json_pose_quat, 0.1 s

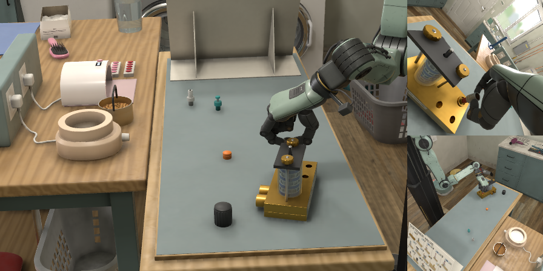R 475 177 99, -7 -24 -97, 90 -43 4, 7, tips 22 37 128, 24 71 131, 8 54 76, -14 51 68. Base. Camera 1059 1447 808, -26 -86 -44, -95 31 -3
{"arm": {"position": [0.475, 0.177, 0.099], "rotation": [0.085, 0.839, 0.529, -0.095], "gripper": 0.007, "thumb": [0.022, 0.037, 0.128], "index": [0.024, 0.071, 0.131], "middle": [0.008, 0.054, 0.076], "ring": [-0.014, 0.051, 0.068]}, "base": [0.000, 0.000, 0.000]}

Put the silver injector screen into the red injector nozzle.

{"arm": {"position": [0.474, 0.176, 0.094], "gripper": 0.000, "thumb": [0.022, 0.041, 0.126], "index": [0.025, 0.065, 0.128], "middle": [0.008, 0.055, 0.076]}}
